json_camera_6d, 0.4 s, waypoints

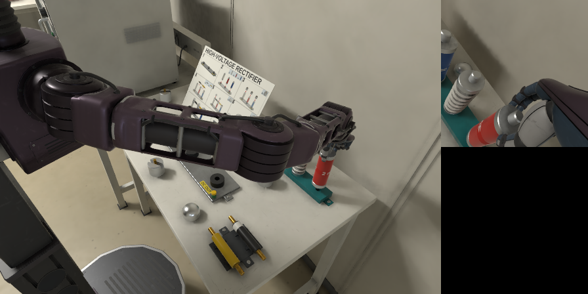R 308 17 794, 1 76 65, 66 -49 56, 37, tips 13 13 104, 20 63 105, 5 62 105, -8 34 48, -18 34 44. Base. Camera 701, -1 -76 -66
{"arm": {"position": [0.308, 0.017, 0.794], "rotation": [-0.750, -0.423, 0.509, 0.662, -0.493, 0.565], "gripper": 0.037, "thumb": [0.013, 0.013, 0.104], "index": [0.020, 0.063, 0.105], "middle": [0.005, 0.062, 0.105], "ring": [-0.008, 0.034, 0.048], "little": [-0.018, 0.034, 0.044]}, "base": [0.000, 0.000, 0.000]}

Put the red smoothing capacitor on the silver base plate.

{"arm": {"position": [0.248, -0.015, 0.775], "rotation": [-0.750, -0.425, 0.507, 0.662, -0.493, 0.565], "gripper": 0.022, "thumb": [0.014, 0.028, 0.102], "index": [0.019, 0.054, 0.103], "middle": [0.005, 0.055, 0.103], "ring": [-0.009, 0.035, 0.047], "little": [-0.018, 0.035, 0.043]}, "base": [0.000, 0.000, 0.000]}
